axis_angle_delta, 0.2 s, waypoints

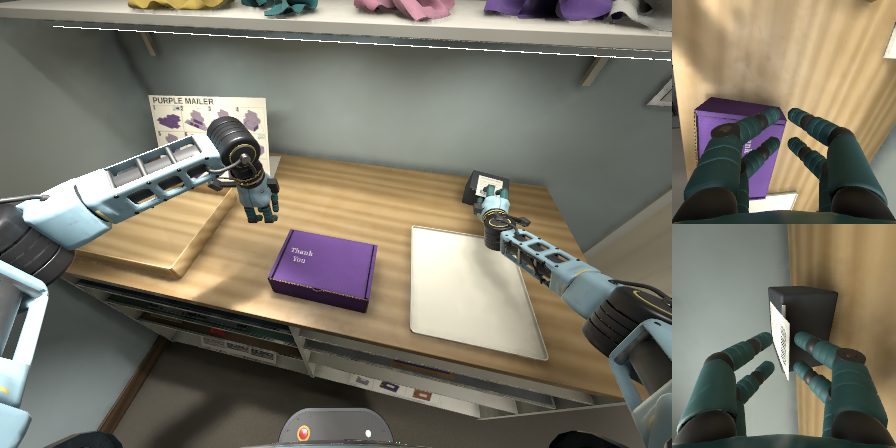R 710 -493 81, 89 -38 -25, -23 11 -97, 21, tips 18 -19 131, 19 19 131, -19 19 131, -19 -19 131. L 548 169 179, 22 0 -97, 97 0 22, 7, tips 19 11 131, 19 -12 131, -19 -12 131, -19 12 131. Base. Head 0 49. Camera 133 -1 610, 66 0 -75, 0 -100 0

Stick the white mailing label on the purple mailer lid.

right position: 0.3 0.0 0.0; rotation: 0.88 -0.07 0.47 0.8; thumb: 0.0 0.0 0.0; index: 0.0 0.0 0.0; middle: 0.0 0.0 0.0; ring: 0.0 0.0 0.0
left position: 0.0 0.0 0.0; rotation: -0.13 0.46 -0.88 0.3; gripper: 0.8; thumb: 0.0 0.0 0.0; index: 0.0 -0.1 0.0; middle: 0.0 0.0 0.0; ring: 0.0 0.0 0.0
base: 0.0 -0.1 0.0
head: -0.1 -0.2
